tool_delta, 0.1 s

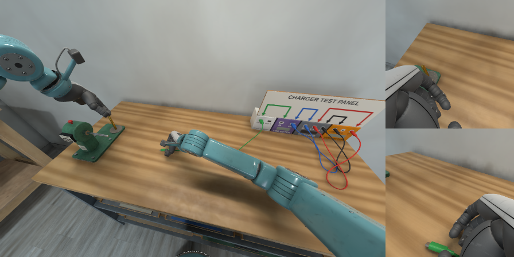R -118 456 357, -57 82 -3, -4 1 100, 12, tips 17 28 107, 17 66 108, 7 44 74. L -279 268 350, 57 82 -7, 51 -41 -76, 11, tips 17 -28 107, 18 -65 108, 6 -44 74. Base. Head 0 43. Camera 472, 0 68 73, 100 0 0

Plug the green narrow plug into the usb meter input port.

R497502518500500500499t501500500i500500500m500500500 L500500500500500500501t500500500i500500500m499500500 B500500500
